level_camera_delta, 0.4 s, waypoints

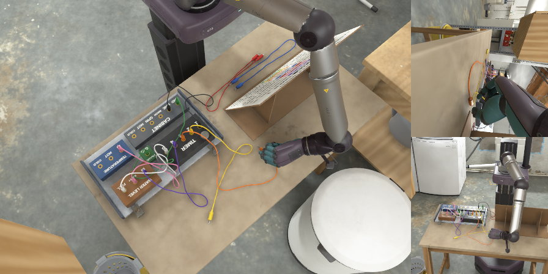R 143 1133 421, -62 57 53, -68 -6 -73, 10, tips 15 29 124, 15 65 125, 6 43 74, -10 40 66, -22 39 60. Base. Camera 1149, -5 92 38, 100 5 0

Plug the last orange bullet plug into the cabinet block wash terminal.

R501523500500499500501t501500500i499501500m500500500r500500501l500500500 B500500500
